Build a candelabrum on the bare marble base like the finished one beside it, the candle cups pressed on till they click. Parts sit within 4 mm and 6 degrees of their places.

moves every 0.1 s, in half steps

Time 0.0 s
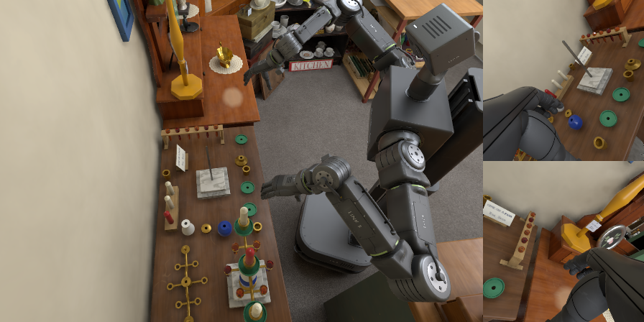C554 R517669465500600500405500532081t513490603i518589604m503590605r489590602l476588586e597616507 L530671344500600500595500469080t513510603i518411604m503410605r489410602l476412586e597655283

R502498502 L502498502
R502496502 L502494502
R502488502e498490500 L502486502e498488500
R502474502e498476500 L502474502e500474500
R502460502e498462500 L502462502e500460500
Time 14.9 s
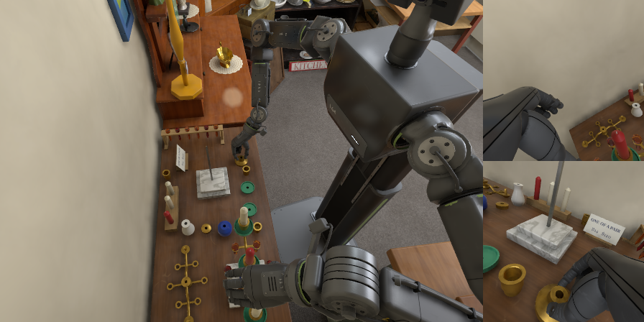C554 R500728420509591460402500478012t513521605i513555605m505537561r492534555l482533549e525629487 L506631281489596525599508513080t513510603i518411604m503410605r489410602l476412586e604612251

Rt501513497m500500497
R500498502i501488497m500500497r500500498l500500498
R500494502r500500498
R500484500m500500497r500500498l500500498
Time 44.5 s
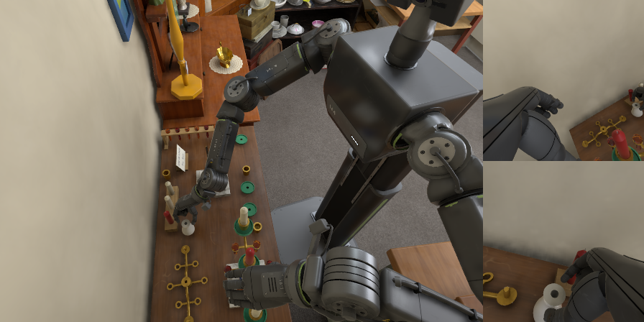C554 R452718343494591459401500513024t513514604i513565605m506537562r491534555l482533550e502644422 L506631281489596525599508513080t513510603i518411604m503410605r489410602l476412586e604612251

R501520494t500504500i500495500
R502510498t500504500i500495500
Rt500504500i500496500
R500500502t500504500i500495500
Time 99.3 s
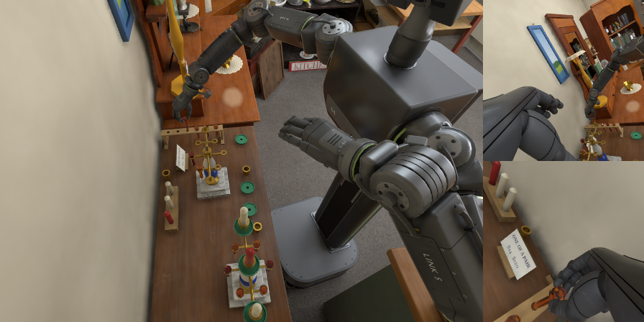C554 R442697449500600499416499446014t513525604i520551605m505552606r492534549l482533544e519615488 L532596331488588546566542438080t513510603i518411604m503410605r489410602l476412586e591614252

R522414457500474500500t500512497
R532408433500464498500t501513497i499494498r500501499
R538406413500456498500l500501499
R543408402500454498500t501513496
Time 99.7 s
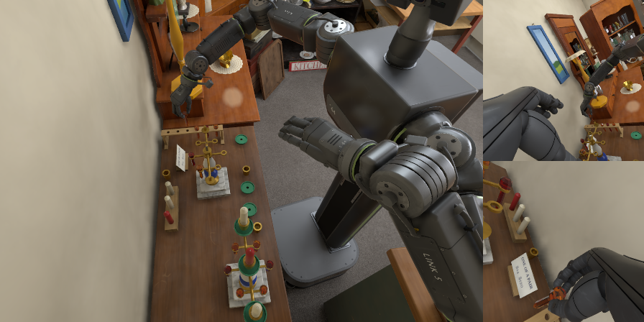C554 R446681439500600500427500431014t513525605i520551605m506552606r492535548l482534543e522610490 L532596331488588546566542438080t513510603i518411604m503410605r489410602l476412586e591614252

R543416396500452500500r499501499
R545422392500452498500
R548430387498452498500e467486474
R550440389498456498500
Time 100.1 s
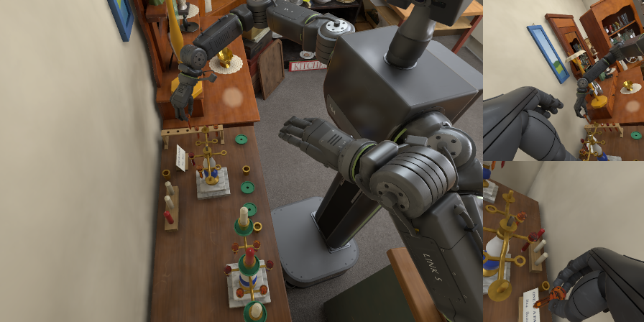C554 R453667420500600500450500413014t513525605i520551605m506552606r491536547l482535543e518608488 L532596331488588546566542438080t513510603i518411604m503410605r489410602l476412586e591614252

R547462404498460498500
R539482427500466498500
R527496458500476500500
R517504481500484500500
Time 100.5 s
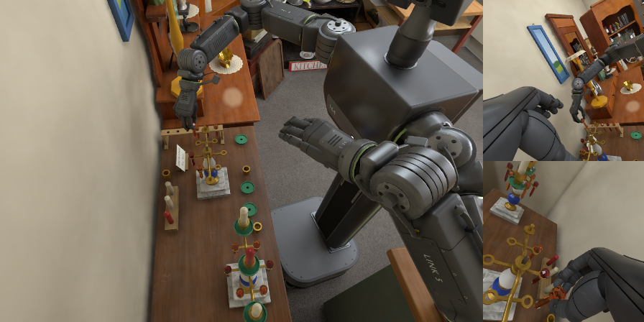C554 R460663406501600500470500405014t513525605i520551605m506552606r491536547l482535543e513607483 L532596330488588546566542438080t513510603i518411604m503410605r489410602l476412586e592614252

hold
hold
hold
hold
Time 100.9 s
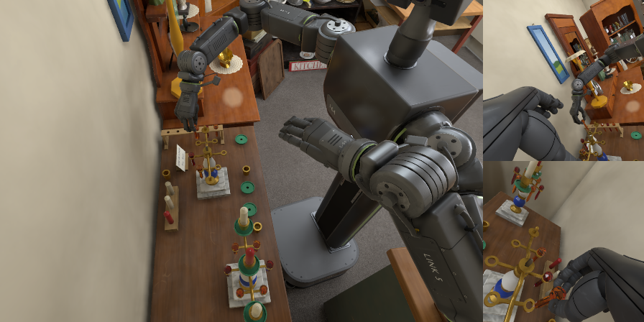C554 R460663405501600500473500404014t513525605i520551605m506552606r491536547l482535543e513607483 L532596331488588546566542438080t513510603i518411604m503410605r489410602l476412586e592613252

R508508499496500503500
R512516498
R512522498496500503500
R508524499
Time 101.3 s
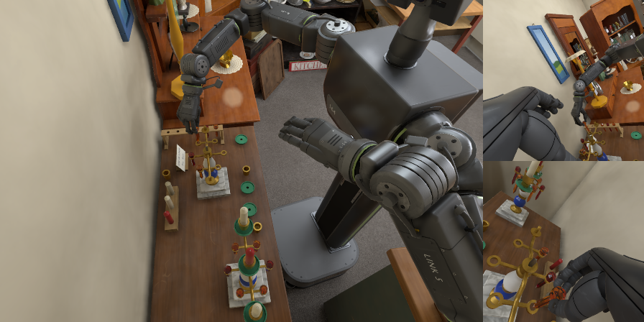C554 R462666405500600498473498404014t513525605i520551605m506552606r491536547l482535543e514608484 L532596330488588546566542438080t513510603i518411604m503410605r489410602l476412586e592614252

R504528499
R502534500
R502540500
R502546502
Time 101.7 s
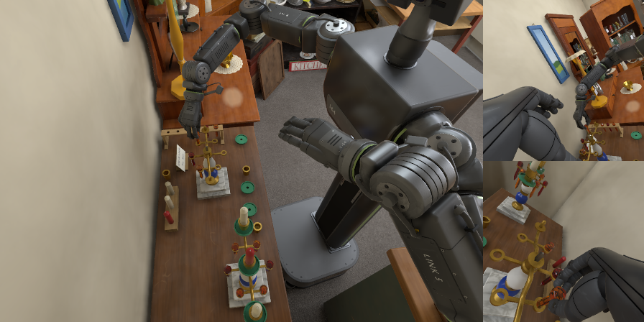C554 R462672405500600498473498404014t513525605i520551605m506552606r491536547l482535543e513610483 L532596330488588546566542438080t513510603i518411604m503410605r489410602l476412586e592614252

R502548502
R502546502
R502536500e492506491
R502526500
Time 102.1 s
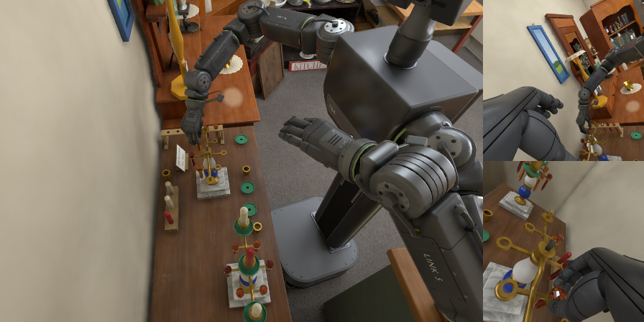C554 R462681405500600498473498404014t513525605i520551605m506552606r491536547l482535543e512613482 L532596330488588546566542438080t513510603i518411604m503410605r489410602l476412586e592614252

R502512500
hold
R502500502
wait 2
R502498502t500506498i500497499m500496498
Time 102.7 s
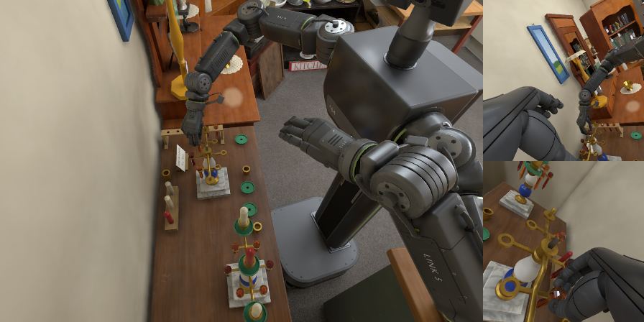C554 R462682405500600498473498404014t513525605i520551605m506552606r491536547l482535543e512613481 L532596330488588546566542438080t513510603i518411604m503410605r489410602l476412586e591614252

R502496500t500501500i500500501m500499500
Rt500499500i500501500m500501500
R502494500t500499500i500502500m500502500
R502480502t500498500i500503500m500503500
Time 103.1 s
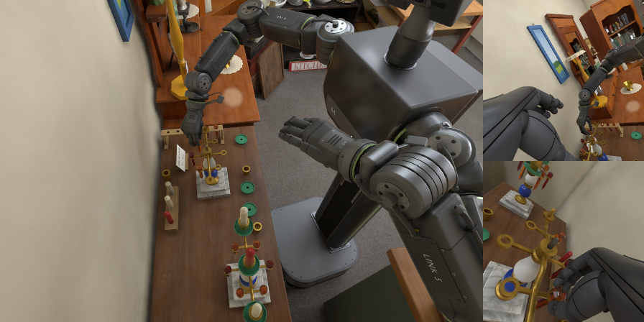C554 R462682405500600498473498404018t513523605i520552606m506554606r491536547l482535543e512613481 L532596330488588546566542438080t513510603i518411604m503410605r489410602l476412586e591614252

R501464506t500498500i500503500m500503500
R499446525500498500500t500493500i500509500m500508500r500499503l500499503
R497442549502496500500t500488500i500513500m500513500
R499450582502492500500i500512500r500499506l501498505
